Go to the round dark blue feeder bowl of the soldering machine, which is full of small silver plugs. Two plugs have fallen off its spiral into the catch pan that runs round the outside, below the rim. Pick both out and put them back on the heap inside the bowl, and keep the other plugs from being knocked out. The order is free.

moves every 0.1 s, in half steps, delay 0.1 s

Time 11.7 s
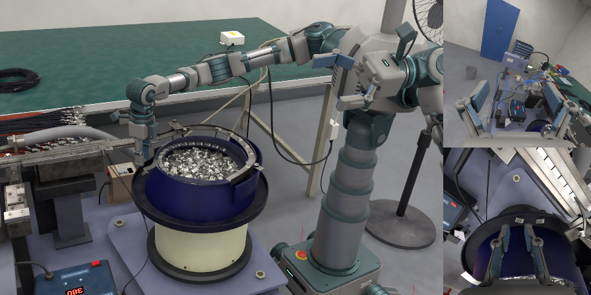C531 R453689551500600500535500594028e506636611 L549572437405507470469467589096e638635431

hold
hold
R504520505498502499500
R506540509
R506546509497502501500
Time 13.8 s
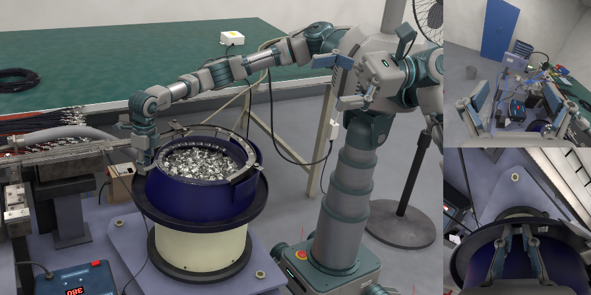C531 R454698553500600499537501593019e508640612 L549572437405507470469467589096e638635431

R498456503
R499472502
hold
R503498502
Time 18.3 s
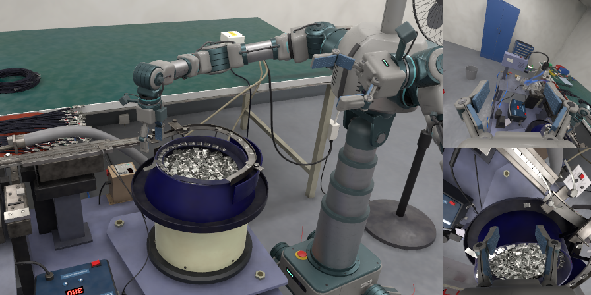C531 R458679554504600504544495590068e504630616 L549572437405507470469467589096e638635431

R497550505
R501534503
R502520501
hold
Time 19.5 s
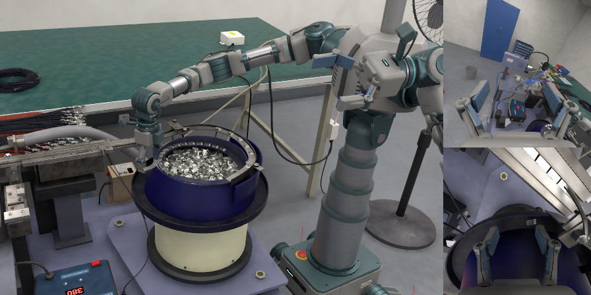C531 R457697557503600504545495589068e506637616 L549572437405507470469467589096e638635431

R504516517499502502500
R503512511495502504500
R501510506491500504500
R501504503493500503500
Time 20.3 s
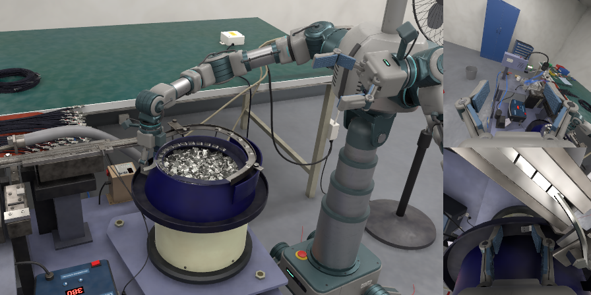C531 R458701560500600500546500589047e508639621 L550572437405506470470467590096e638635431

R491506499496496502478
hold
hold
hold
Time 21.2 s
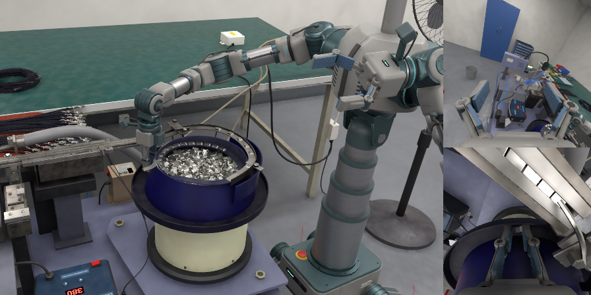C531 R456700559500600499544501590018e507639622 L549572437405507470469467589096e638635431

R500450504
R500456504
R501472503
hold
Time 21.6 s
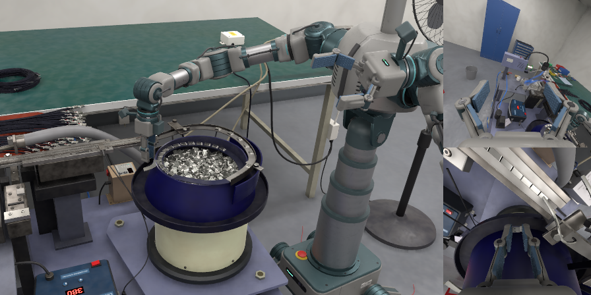C531 R456691560499600498544502590019e506635623 L549572437405507470469467589096e638635431

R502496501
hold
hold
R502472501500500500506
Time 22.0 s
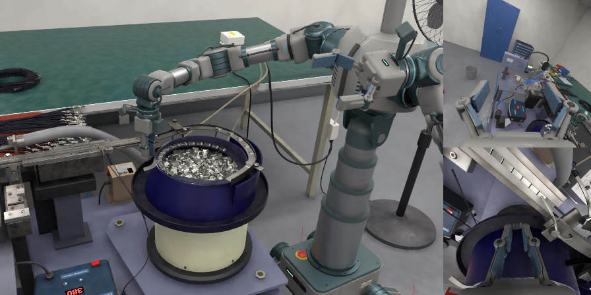C531 R456689560500600499544501590019e506635623 L549572437405507470469467589096e638635431

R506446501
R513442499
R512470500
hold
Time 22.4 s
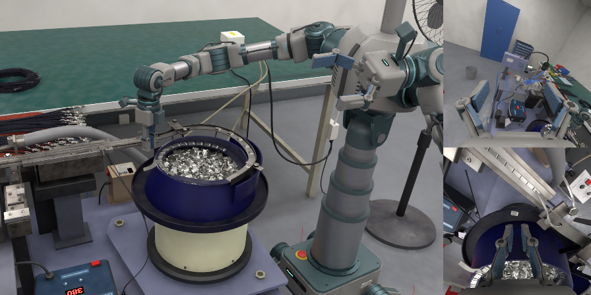C531 R457681559499600498544502590015e505631624 L549572437405507470469467589096e638635431

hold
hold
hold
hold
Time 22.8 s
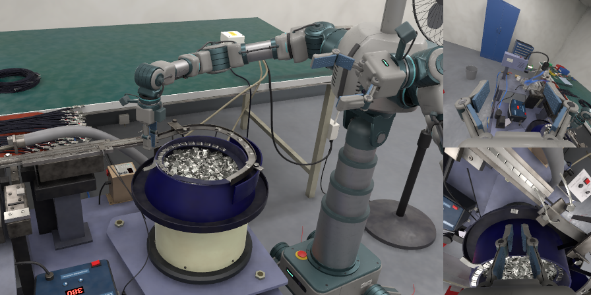C531 R457680559500600499544501590015e505631624 L549572437405507470469467589096e638635431

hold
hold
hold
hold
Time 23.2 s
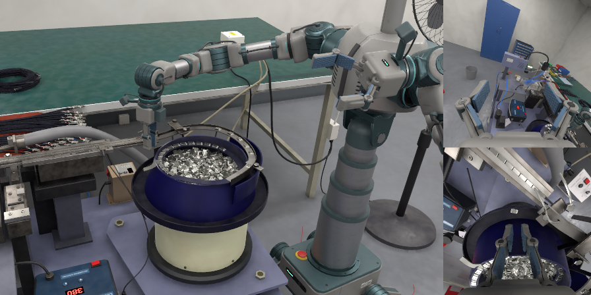C531 R457680559500600499544501590015e505631624 L549572437405507470469467589096e638635431

hold
hold
R496512500500500500513
R489528495
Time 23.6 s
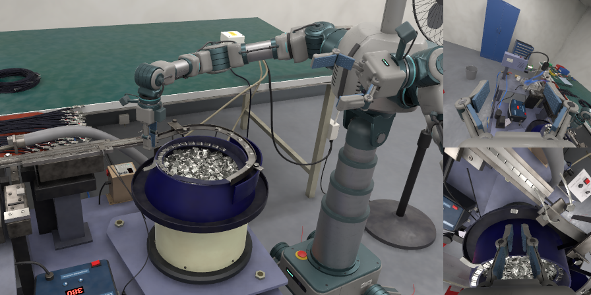C531 R457681559500600499544501590015e505631624 L549572437405507470469467589096e638635431

R492538495
R495540497
R499542502
R503542499
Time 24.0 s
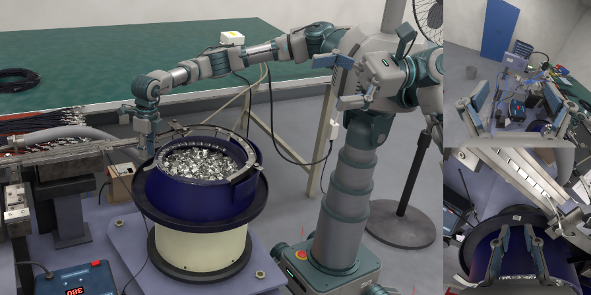C531 R455689558500600499544501590028e506634621 L549572437405507470469467589096e638635431

R504540500
R503536502
R501528503
R499518502
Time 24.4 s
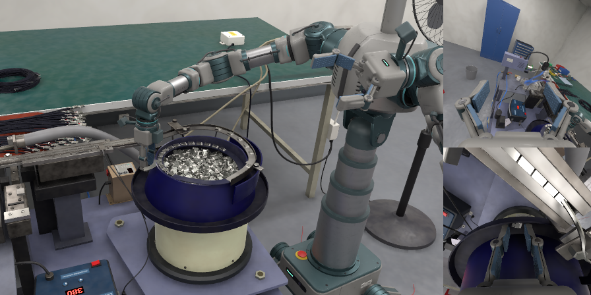C531 R455699558500600499544501590028e507638620 L549572437405507470469467589096e638635431

R501510503
R501504503
R501504503500500500490
R498504503500500500487
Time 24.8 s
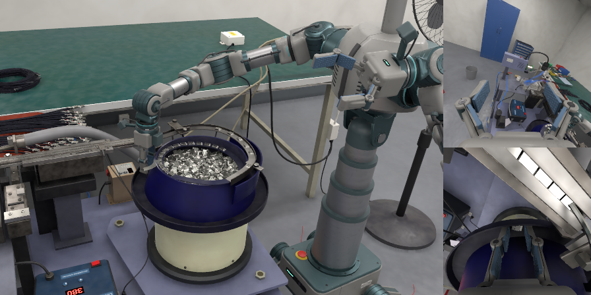C531 R455700558500600499544501590028e507639619 L550572437405507470469467589096e638635431

R499504502
hold
R499500502
R499492502
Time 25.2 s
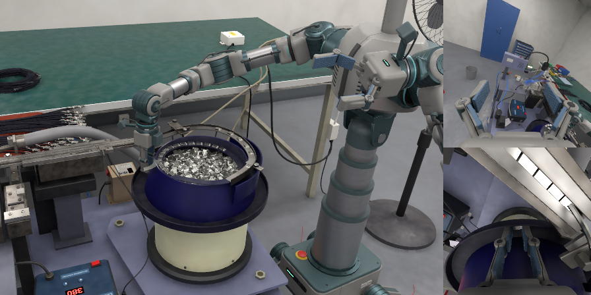C531 R455700558500600499544501590019e507638619 L549572437405507470469467589096e638635431

R499476502
R501458503
R500450504
R500452504
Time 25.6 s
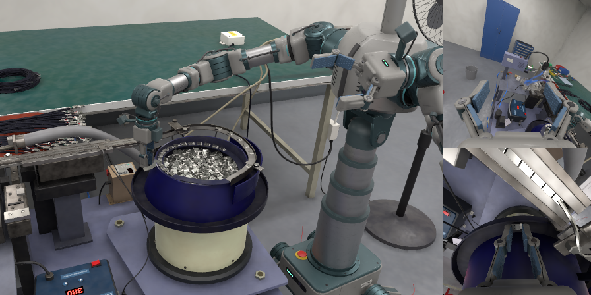C531 R455696558500600499544501590019e507637620 L549572437405507470469467589096e638635431

R501464503
R502482501
hold
hold
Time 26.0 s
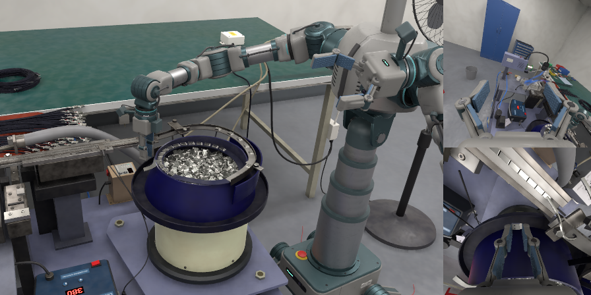C531 R455689558500600499544501590019e506634621 L549572437405507470469467589096e638635431

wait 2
R502492501
R503472502
R506446501
R520426498
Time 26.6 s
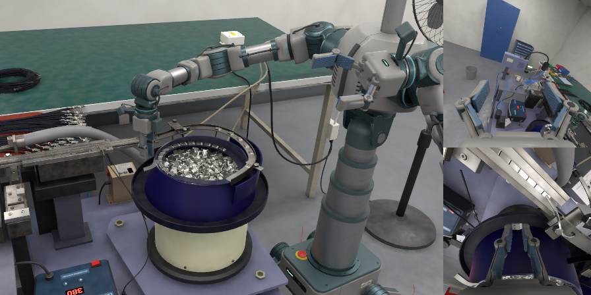C531 R455687558500600499544501590019e506633621 L549572437405507470469467589096e638635431

R535416496
R559428492
R580446486
R593474483
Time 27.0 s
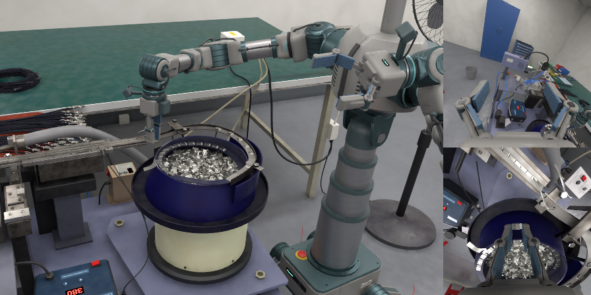C531 R462671557499600499544502590019e505628625 L549572437405507470469467589096e638635431

R598496483
R588520484499500497500
R575538486
R553550491
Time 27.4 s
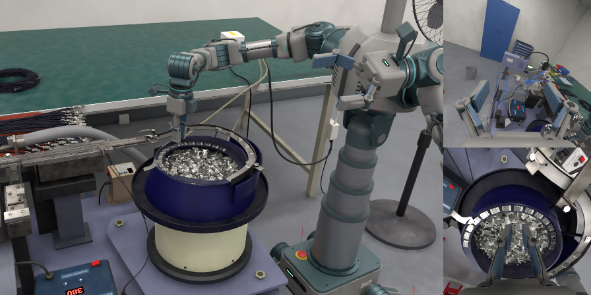C531 R482670553499600499544502590019e506631628 L549572437405507470469467589096e638635431

R534554495
R518550497
R509542501
R503528502
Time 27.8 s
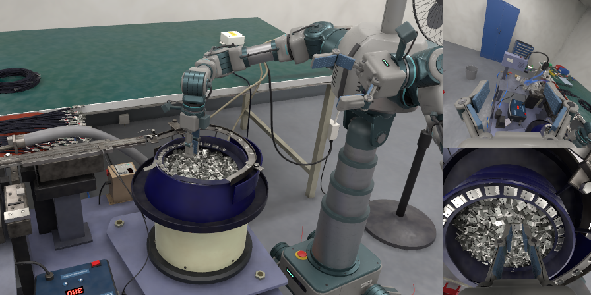C531 R490681551500600499544501590019e508637629 L549572437405507470469467589096e638635431

R502518504
R501508503
hold
hold
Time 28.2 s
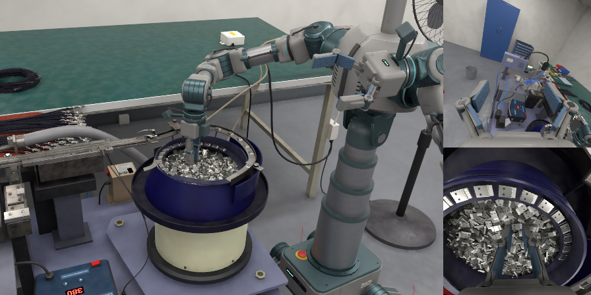C531 R490686551500600498544501590019e509639629 L549572437405507470469467589096e638635431

hold
R502496501500500500513
hold
R501498503
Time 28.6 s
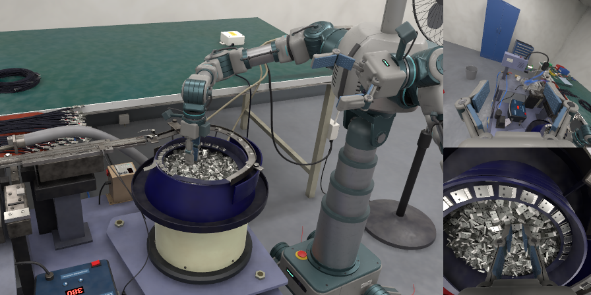C531 R490686551500600499544501590021e509639629 L549572437405507470469467589096e638635431

hold
R501496503
R501476503
R501452503499498502508
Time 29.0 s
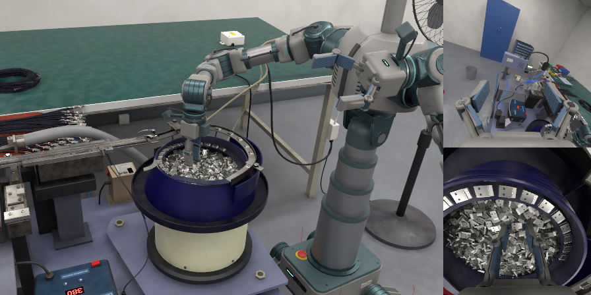C531 R490686551500600499544501590032e509639629 L549572437405507470469467589096e638635431

R501428503498496511500
R501414503496494518519
R498414503495492527500
R497424505493490533517
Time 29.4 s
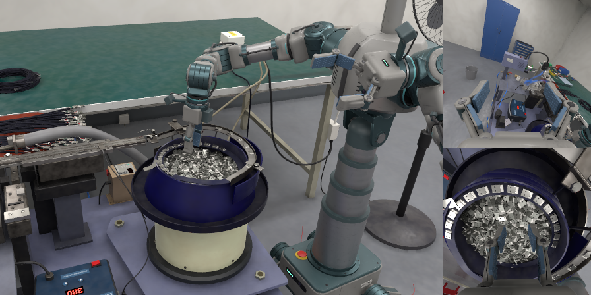C531 R490675551495600497542505591042e507634630 L549572437405507470469467589096e638635431

R496432507492488535500
R495438508492488535514
R493440512492488535500
R491442514493490533514
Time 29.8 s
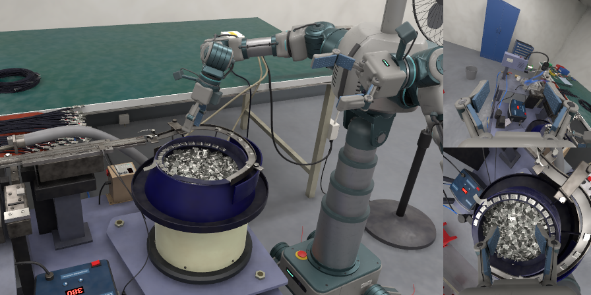C531 R489657552467594489530521593072e506628634 L549572437405507470469467589096e638635431

R489442517492490535500
R489442521492488535514
R486444526492488535500
R483448534492488535500
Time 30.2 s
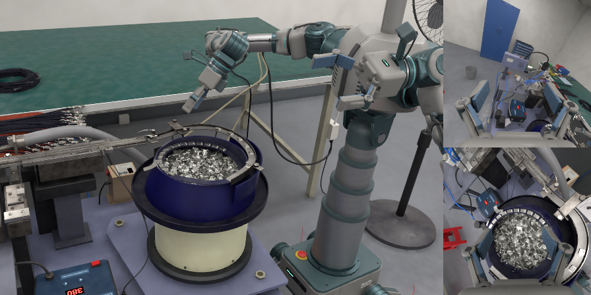C531 R486645555445581480515532593093e507624642 L549572437405507470470467589096e638635431

R482454540491490532500
R479460546494490529500
R478470543495492523500
R481480538496494518500
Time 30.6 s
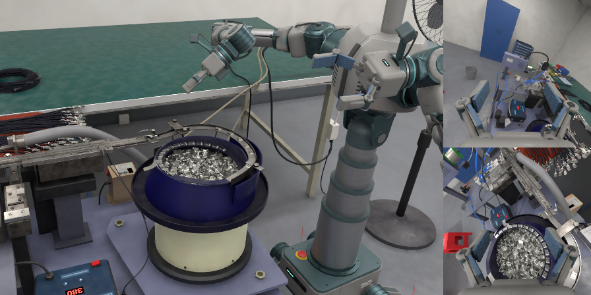C531 R483636562431566472500539592096e513620656 L549572437405507470470467590096e638635431

R490488524
R498494511500500504500
hold
hold
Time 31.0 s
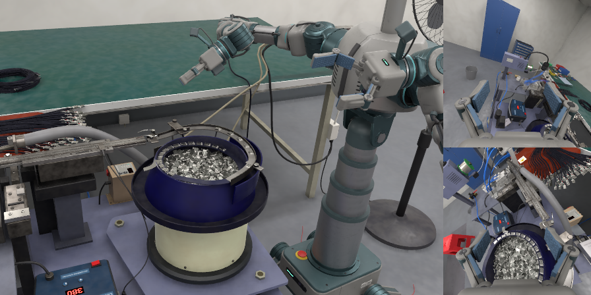C531 R479632568425558468492540591096e517619663 L549572438405507470469468590096e638635431

hold
hold
hold
hold
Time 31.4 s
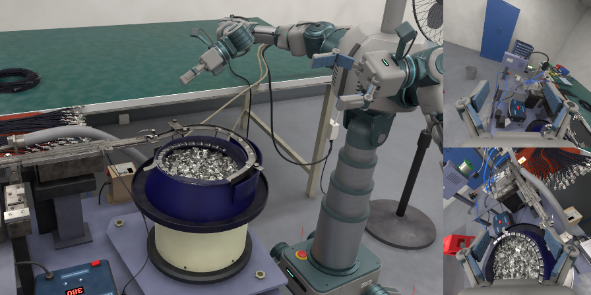C531 R479632568425557468492540591096e517619663 L549572437405507470469467589096e638635431

hold
hold
hold
hold
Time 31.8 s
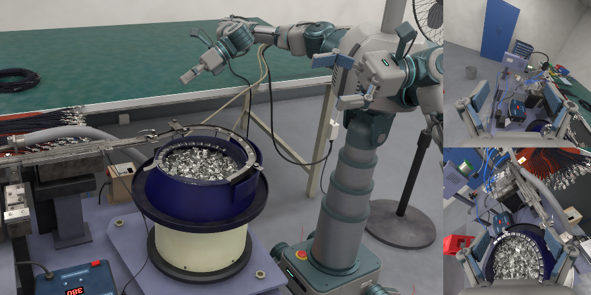C531 R479632568425557468492540591096e517619663 L549572437405507470469467589096e638635431

hold
hold
hold
hold
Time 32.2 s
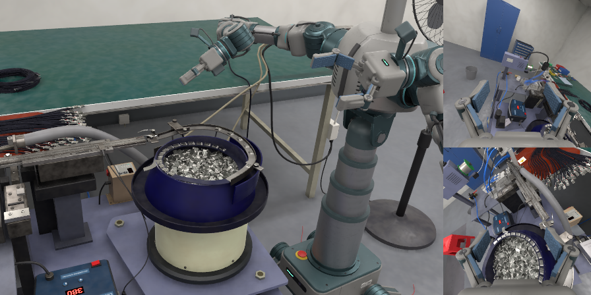C531 R479632568425557468492540591096e517619663 L549572437405507470469467589096e638635431

done
